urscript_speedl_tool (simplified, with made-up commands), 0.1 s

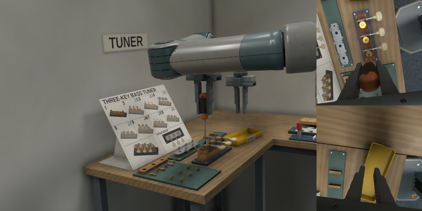R 367 348 1573, 1 100 -1, 81 -1 -59, 22. L 159 276 1285, -1 100 0, 77 0 -63, 33. Base. Camera 475, -1 19 98, 100 6 0

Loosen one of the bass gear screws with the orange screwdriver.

right: speedl(in_tool([0.000, 0.000, 0.000, 0.00, 0.00, 0.00]), a=5)
right: rq_move(211)
left: speedl(in_tool([-0.003, -0.004, -0.001, -0.01, -0.01, -2.18]), a=5)
left: rq_move(209)
set_base([0.000, 0.000, 0.00])
